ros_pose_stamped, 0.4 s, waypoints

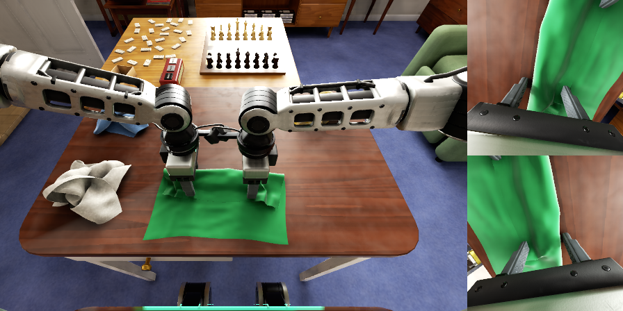R 360 -41 816, -5 0 -100, 100 0 -5, 66. L 366 100 816, -5 0 -100, -100 -1 5, 66. Base. Head 0 54. Camera 113 0 1261, 58 0 -81, 0 -100 0
right_pose: {position: {x: 0.3599, y: -0.0411, z: 0.8161}, orientation: {x: -0.706, y: -0.708, z: 0.018, w: 0.017}}
right_gripper: {position: 0.0665}
left_pose: {position: {x: 0.3664, y: 0.1004, z: 0.8156}, orientation: {x: 0.709, y: -0.705, z: -0.019, w: 0.018}}
left_gripper: {position: 0.0658}
base: {forward: 0.0000, left: 0.0000, turn_left: 0.000}
head: {pan: 0.000, tilt: 0.950}

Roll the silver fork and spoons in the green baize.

right_pose: {position: {x: 0.3599, y: -0.0413, z: 0.8163}, orientation: {x: -0.706, y: -0.708, z: 0.015, w: 0.014}}
right_gripper: {position: 0.0604}
left_pose: {position: {x: 0.3665, y: 0.1004, z: 0.8159}, orientation: {x: 0.709, y: -0.705, z: -0.013, w: 0.012}}
left_gripper: {position: 0.0590}
base: {forward: -0.0001, left: 0.0000, turn_left: 0.000}
head: {pan: 0.002, tilt: 0.952}
